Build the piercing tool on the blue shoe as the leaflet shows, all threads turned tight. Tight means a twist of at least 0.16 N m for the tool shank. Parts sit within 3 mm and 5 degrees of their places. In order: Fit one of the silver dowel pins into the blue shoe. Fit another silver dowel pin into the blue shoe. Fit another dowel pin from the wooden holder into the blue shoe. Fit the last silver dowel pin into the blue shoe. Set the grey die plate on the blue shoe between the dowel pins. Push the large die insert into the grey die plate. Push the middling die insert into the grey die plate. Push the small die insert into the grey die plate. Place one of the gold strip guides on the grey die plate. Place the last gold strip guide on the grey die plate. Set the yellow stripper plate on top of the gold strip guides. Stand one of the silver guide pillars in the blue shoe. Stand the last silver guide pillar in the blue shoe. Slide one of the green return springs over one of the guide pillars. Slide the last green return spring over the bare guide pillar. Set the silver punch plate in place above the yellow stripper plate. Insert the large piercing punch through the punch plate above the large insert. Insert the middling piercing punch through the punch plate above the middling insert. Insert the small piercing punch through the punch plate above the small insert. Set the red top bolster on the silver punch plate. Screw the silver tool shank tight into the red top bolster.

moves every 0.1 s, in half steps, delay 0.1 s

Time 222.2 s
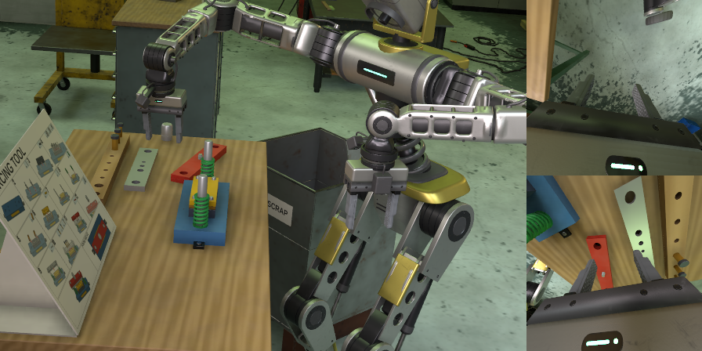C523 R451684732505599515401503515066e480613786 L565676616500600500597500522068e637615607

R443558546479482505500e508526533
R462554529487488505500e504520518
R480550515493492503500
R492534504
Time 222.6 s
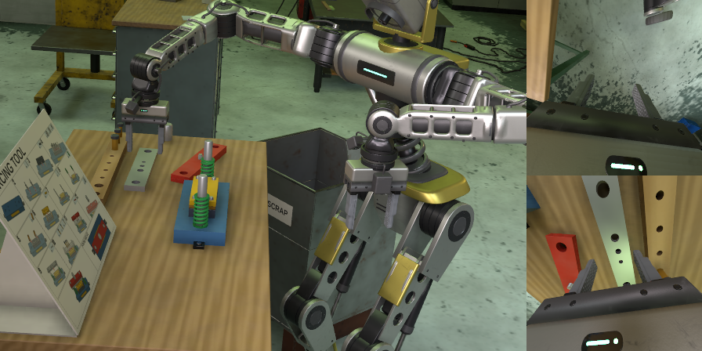C523 R439696741501600501400501502066e482619794 L565676616500600500597500522068e637615607

R497520500
R500508500
hold
hold
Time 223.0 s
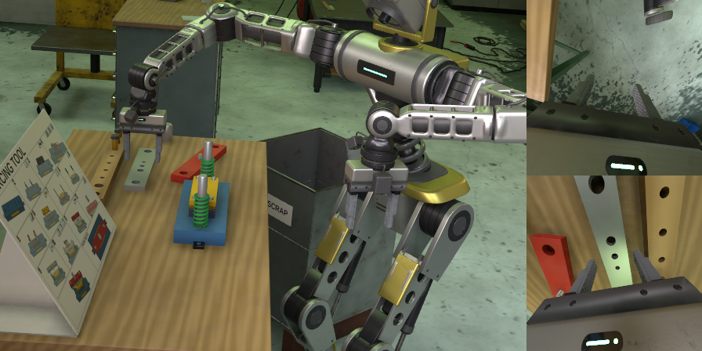C523 R438702742500600500400500500066e481621793 L565676616500600500597500522068e637614607

R500500500
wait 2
R500510500
R500518500499502502500
R499524502
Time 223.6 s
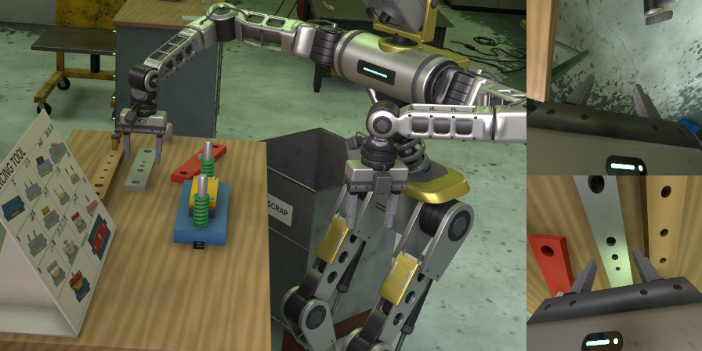C523 R438703742500600500400500500066e481621793 L565676616500600500597500522068e637614607

R499524502
R500520500
R500512497
hold
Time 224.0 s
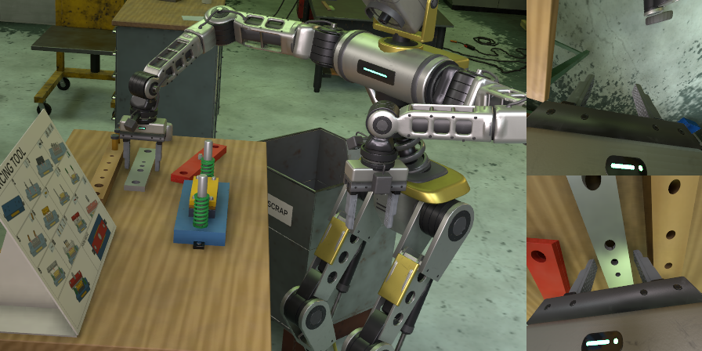C523 R438708742500600500400500501066e481623792 L565676616500600500597500522068e637614607

R500502500
R500500500500500500474
hold
R500500500
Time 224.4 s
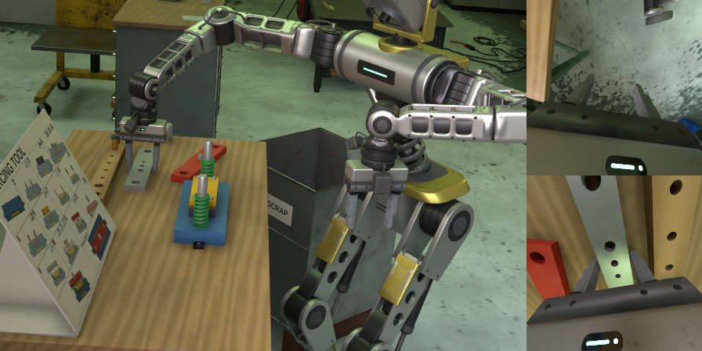C523 R438708742500600500400500501049e481623792 L565676616500600500597500522068e637614607

hold
R500498500
R500486500
R502470497
R510444483
R521422463
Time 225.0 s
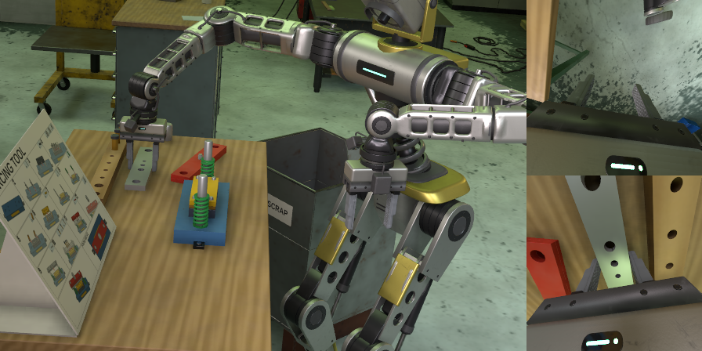C523 R438707742500600500400500501050e481623793 L565676616500600500597500522068e637615607

R537414445
R549422431e495468479
R554430421500498500500e492470467
R557434420e490470459
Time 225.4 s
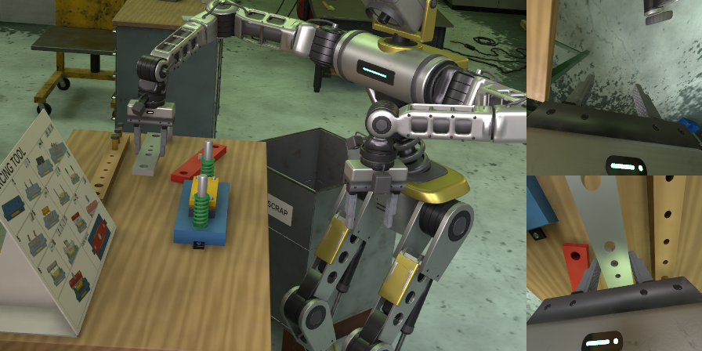C523 R445692732500600500400500501050e481617791 L565676616500600500597500522068e637615607

R557436420e493466458
R556436422e494468454
R557436420498498499500e495466448
R557436420e497466442
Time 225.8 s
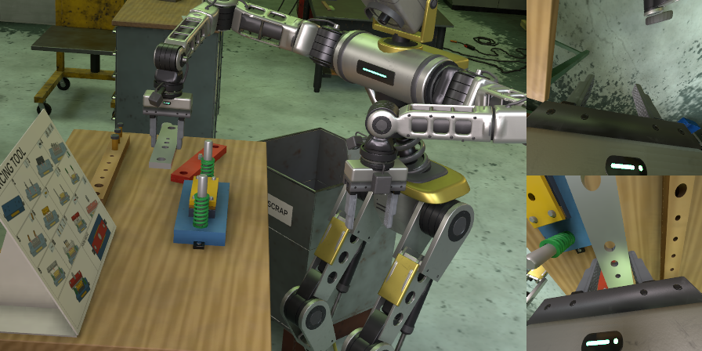C523 R457680715500600501400500501050e479611782 L565676616500600500597500522068e637615607

R556436422e500468438
R556436422499498502500e504466436
R556434422e509462433
R557440423e511468429
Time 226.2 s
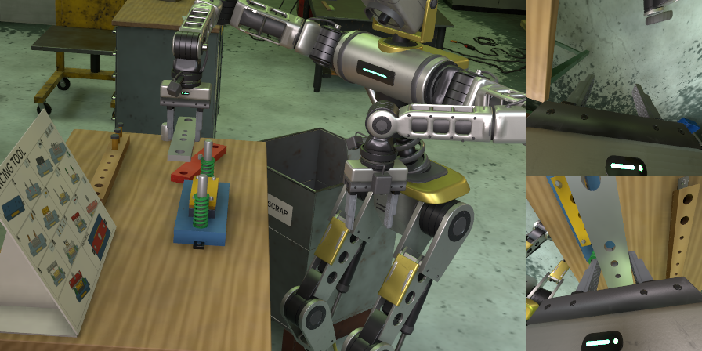C523 R469668698500600500400500500050e479604769 L565676616500600500597500522068e637615607

R555464426e511480429
R547494433e510492434
R529522459e504506456
R510536485e498514482
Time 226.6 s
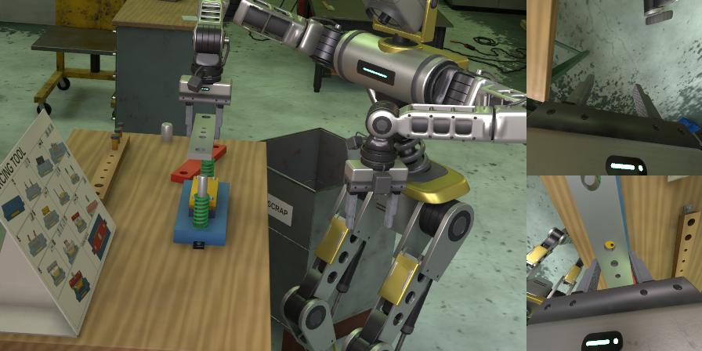C523 R480662682500600500400500499050e481600754 L565676616500600500597500522068e637615607

R500532503e495514497
R500516503e497508500
R500500500e500500500
R500494500e501498498
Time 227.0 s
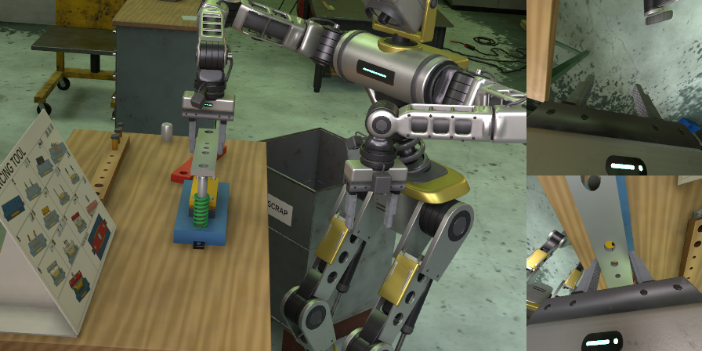C523 R481669681500600500400500499050e481603752 L565676616500600500597500522068e637615607

R500492500e501498498
Re500498500
R502492501
hold
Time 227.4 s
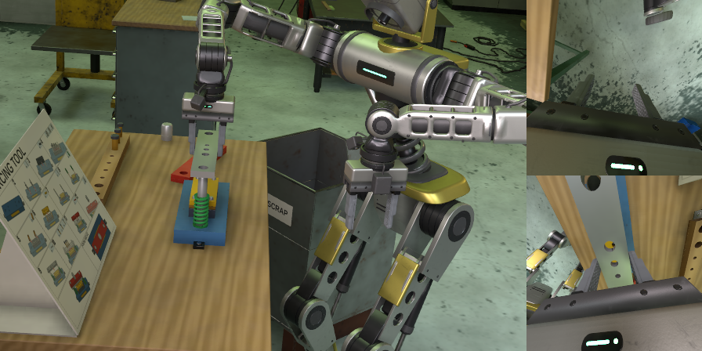C523 R481670680500600500400500499050e481603752 L565676616500600500597500522068e637615607

hold
hold
R502492501
R502496501500498500500
R503500500
